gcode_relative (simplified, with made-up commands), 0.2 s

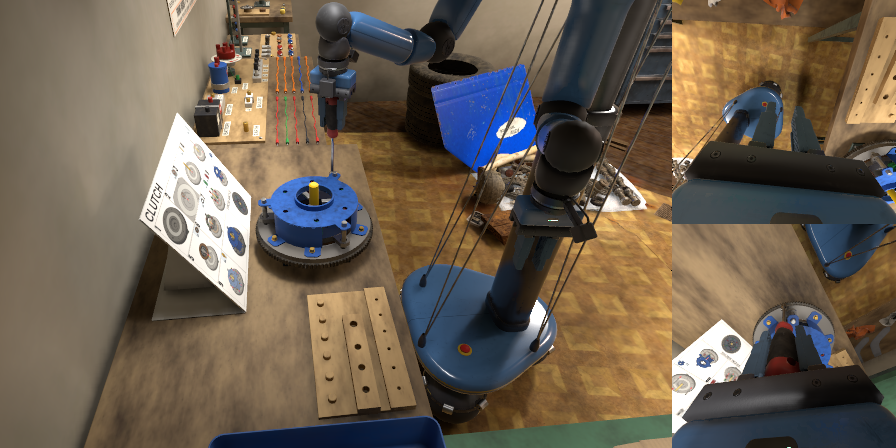R 528 28 262, 0 1 -100, -90 43 0, 33. L 222 471 202, 1 2 -100, 99 -14 1, 24. Base. Camera 625 1011 742, -9 -78 -63, -99 10 1

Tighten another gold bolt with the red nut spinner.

T1 G91 G1 X29.1 Y4.0 Z0.9 A-0.1 B0.0 C21.6 S0.3
